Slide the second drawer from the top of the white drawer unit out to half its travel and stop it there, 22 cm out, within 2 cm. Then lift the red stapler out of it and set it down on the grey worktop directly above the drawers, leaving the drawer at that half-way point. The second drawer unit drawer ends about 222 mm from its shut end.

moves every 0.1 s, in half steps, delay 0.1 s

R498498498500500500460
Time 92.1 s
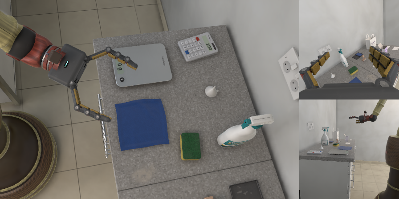C568 R509667320591507460460526412132e391573338

R492512499501502508460
R482538502504506519460
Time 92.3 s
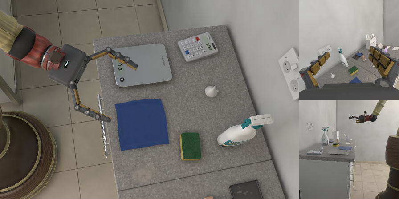C568 R509667320591507460459526412132e391573338

R473560505507508529500
R469572506508510535500
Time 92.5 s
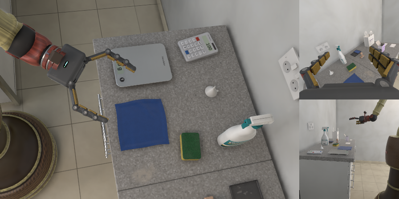C568 R507672321589515458455524414130e391573338

R467576506511508540460
R467578506513508540460
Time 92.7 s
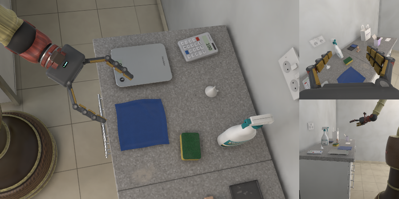C568 R504680322585527456450521416115e391572340

R467578504516508538460
R465580504518508536460
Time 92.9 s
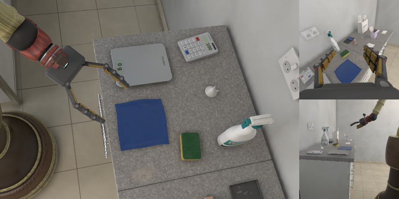C568 R501688323580540455445518418097e392571340

R465578506520508535460
R465578506524508535460
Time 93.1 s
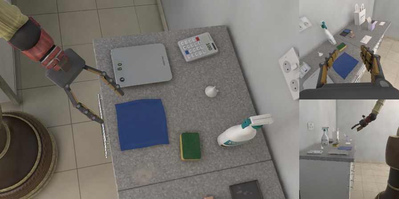C568 R498696323573553456441516421078e394571341

R467578506526506533460
R467578506527506531500
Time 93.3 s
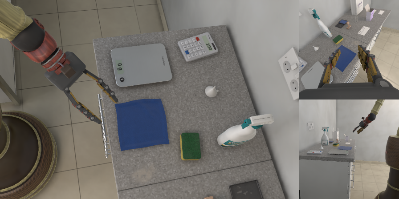C568 R495704325565564459437516424060e396570341

R465578506529508530500
R465578508531510526500
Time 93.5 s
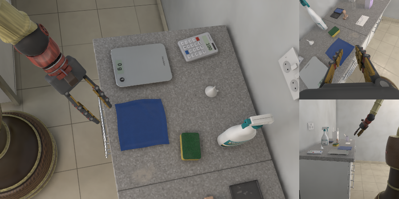C568 R492713325557574464434516427042e399571340

R465578508533510524500
R465578508534510520500
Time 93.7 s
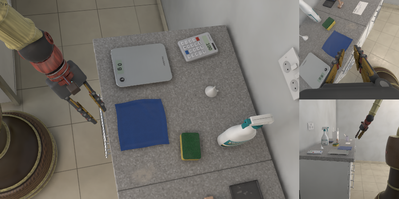C568 R489721327549582471429518431034e403572339

R467578508534510518500
R465582508536510516500
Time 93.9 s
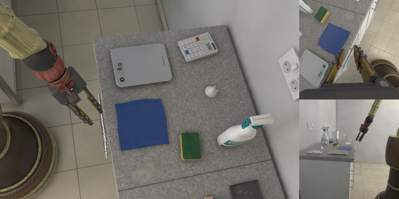C568 R486729328542588479426521436034e407574337

R467584510537512512500
R469584510537514508500
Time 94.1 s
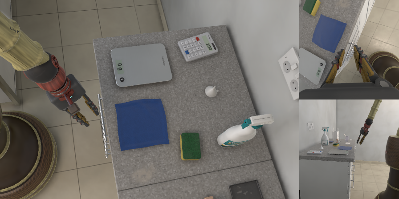C568 R482738329537592489422524442034e410578335

R469588510536516506500
R471590511536518504500
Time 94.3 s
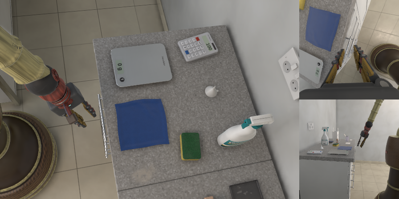C568 R480746330534594499419529450034e410585332

R474598513536520500500
R478602514535520496500
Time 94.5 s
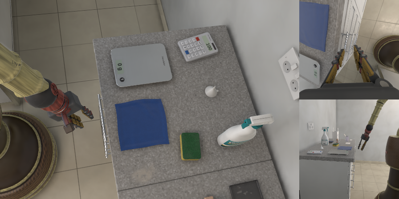C568 R477756331533594509415533459034e408595329

R480596514527518491500e496602483
R486580513519516490500
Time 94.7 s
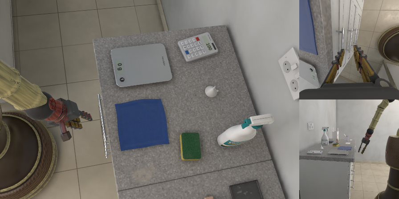C568 R475767333535592517413538469034e405607327

R493572509513514489500
R493572507509512489500
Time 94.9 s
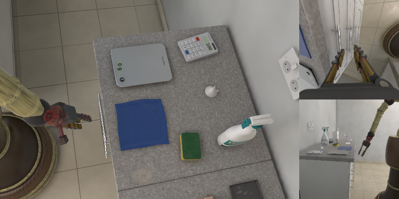C568 R475774334539590521413543476034e406614325

R501574508506512485500
R503586510502512480500
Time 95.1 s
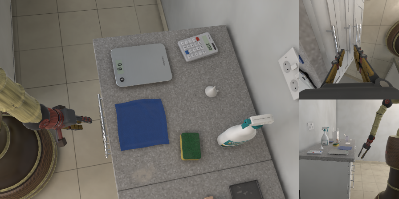C568 R475781335543588522414547481034e411620324

R509590511499510478500
R515584510493508477500
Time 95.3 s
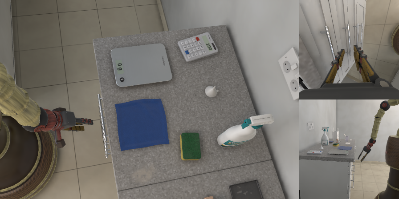C568 R476791336550584521417553485034e416628324

R517572508490506479500
R515556508490504481500e552574524
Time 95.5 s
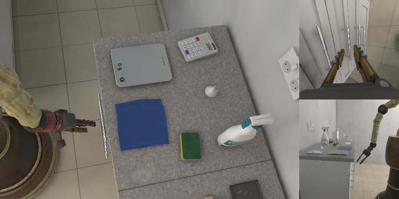C568 R478799337557581517420559485034e420638325

R511534505493502487500e548550518
R504516502
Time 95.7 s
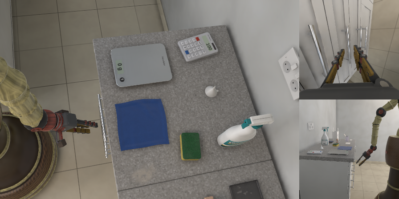C568 R480804337562577514424563485034e424646327

R500502500498500498500
hold
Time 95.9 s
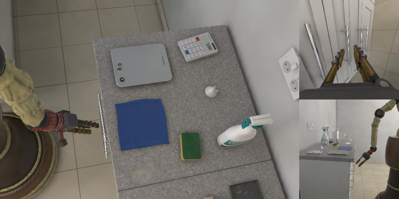C568 R480806337562577514425564484034e428649328

hold
hold
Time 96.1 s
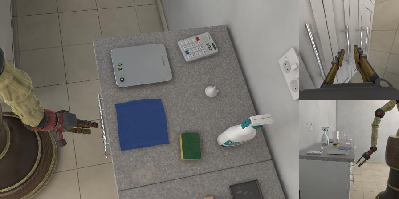C568 R480806337563577513425564484034e427649328

hold
R500496500
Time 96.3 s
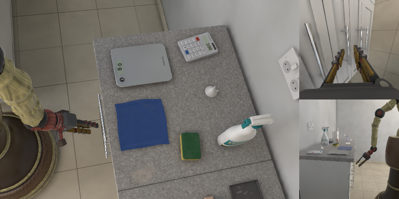C568 R480806338563577513425564484034e428649328

hold
hold
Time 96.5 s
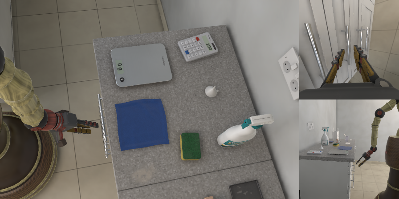C568 R480806338563577513425564484034e428649328

hold
R517514512
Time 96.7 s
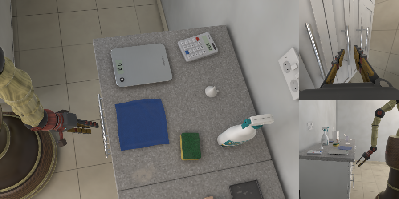C568 R480806338563577513425564484034e428648328

R536534520
R548550524
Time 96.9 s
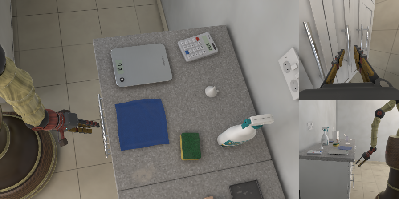C568 R482808339563577513425564484034e428649329

R546552518
R539544513
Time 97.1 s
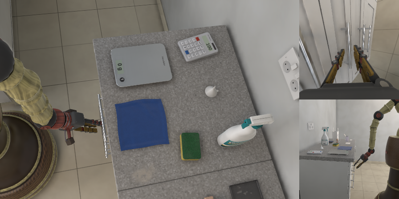C568 R487814341563577513425564484034e430655331

R530530505
R514514502e528522505
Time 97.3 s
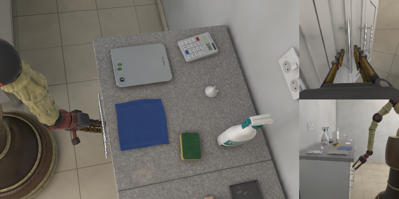C568 R492818342563577513425564484034e432661332

hold
R498498500
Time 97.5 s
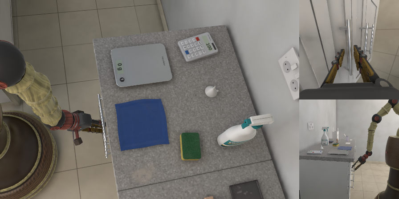C568 R493820342563577513425564484034e434663333

R498498500500500498466
hold
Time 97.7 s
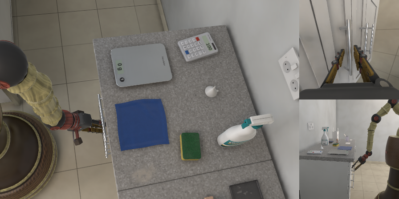C568 R493820342563577513425564484034e436663333

hold
hold
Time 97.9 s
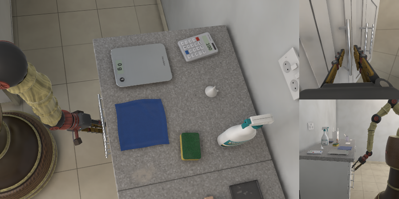C568 R493820342563576513425565484034e435663333

hold
hold
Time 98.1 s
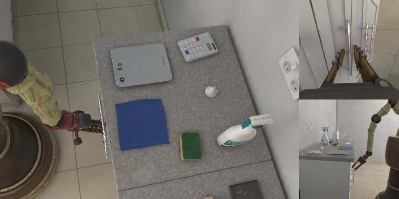C568 R493820342563576513425565484029e435663333

hold
hold
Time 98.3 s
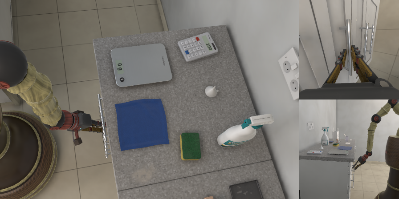C568 R493820342563576513425565484014e435663333

hold
hold
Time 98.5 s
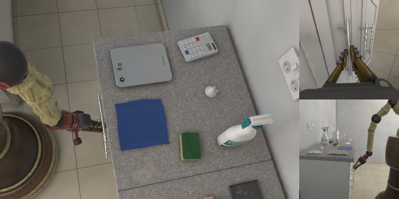C568 R492820342563577513425564484011e435663333

hold
hold
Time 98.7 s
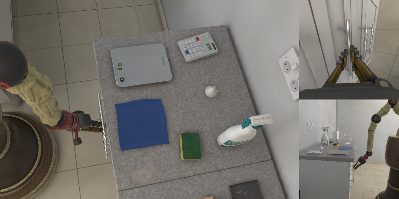C568 R492820342563576513425564484011e435663333

hold
hold
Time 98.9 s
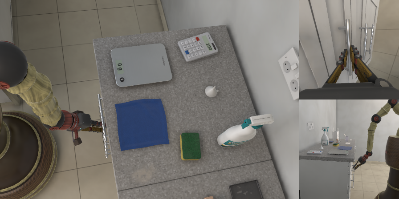C568 R492820342563576513425564484011e435663333

R482494496500500504500
R461494491499500508500
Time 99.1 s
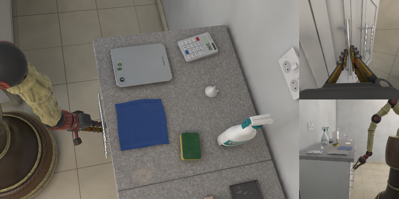C568 R492820342563577513425564484011e435663333

R425494483496500514500
R394492475496500518500
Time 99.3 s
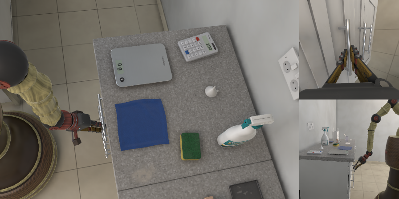C568 R490820342561578513424563484011e435662333

R376492471495500522500
R384492474495502522500
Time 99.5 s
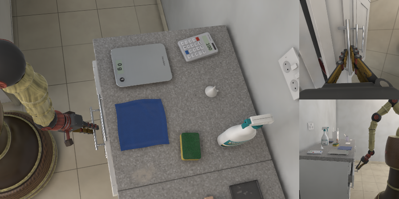C568 R479820340556582512420557483011e434659331

R400492478496500520500
R400492478495500522500
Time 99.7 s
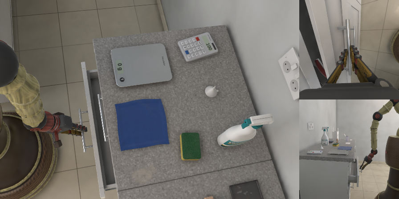C568 R468820337550586510416551482011e432657330

R398492478495500522500
R400492478496500520500
